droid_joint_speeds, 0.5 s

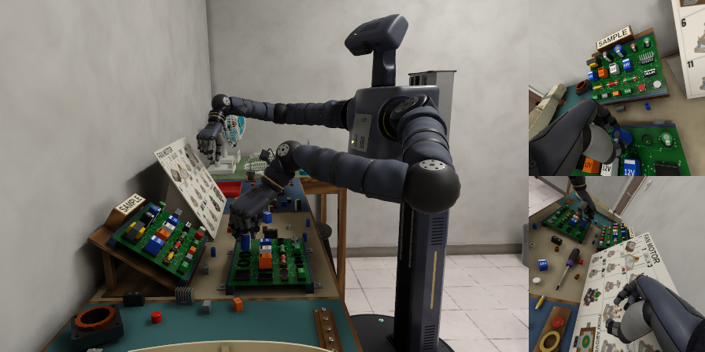R joints 89 54 -79 90 105 -66 -26, 580 -219 192, 0 0 -100, 50 86 0, 16, tips 15 25 124, 15 68 125, 6 44 74, -10 40 66, -21 39 60. L joints 53 62 -59 122 42 -77 76, 521 253 78, 4 -15 -99, -96 -29 1, 10, tips 15 -30 124, 15 -65 125, 6 -45 63, -10 -43 56, -22 -41 51. Torso joints 633. Base. Camera 594 1065 401, -15 -97 -21, -99 16 -3

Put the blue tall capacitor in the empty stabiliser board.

[0.00, 0.00, 0.00, 0.00, 0.00, 0.00, 0.00, 0.83, 0.000, 0.000, 0.000, 0.000, 0.000, 0.000, 0.000, 0.000, 0.000, 0.000, 0.000, 0.000, 0.000, 0.000, 0.000, -0.03, -0.01, -0.01, -0.01, -0.07, -0.01, 0.08, 1.00, 0.000, 0.000, 0.000, 0.000, 0.000, 0.000, 0.000, 0.000, 0.000, 0.000, 0.000, 0.000, 0.000, 0.000, 0.000, 0.000, 0.000, 0.000, 0.000]
